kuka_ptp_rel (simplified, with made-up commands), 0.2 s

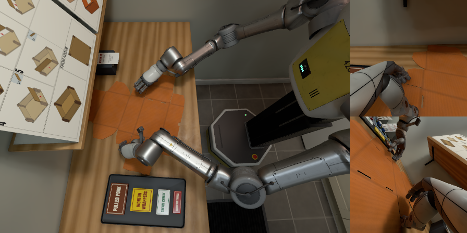R joints 33 29 -38 85 27 -34 -4, 781 -156 26, 49 1 -87, 63 69 36, 48, tips 14 22 134, 25 86 136, 6 86 135, -11 86 131. L joints 54 30 -51 64 51 -52 68, 826 141 34, -5 -51 -86, -94 -27 22, 72, tips 11 -7 134, 25 -95 136, 7 -95 135, -9 -99 131. Torso joints 786. Base. Camera 654 307 814, -4 -34 -94, -100 5 3

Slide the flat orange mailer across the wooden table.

R: PTP_REL {A1 -1.77, A2 1.60, A3 -0.49, A4 3.68, A5 0.41, A6 -0.50, A7 -0.21}
R: GRIP(60.1)
R: SET_thumb({thumb_x 0.0, thumb_y -2.9, thumb_z 0.1})
L: PTP_REL {A1 -3.99, A2 2.71, A3 0.78, A4 9.18, A5 -4.93, A6 -2.79, A7 6.86}
L: GRIP(71.6)
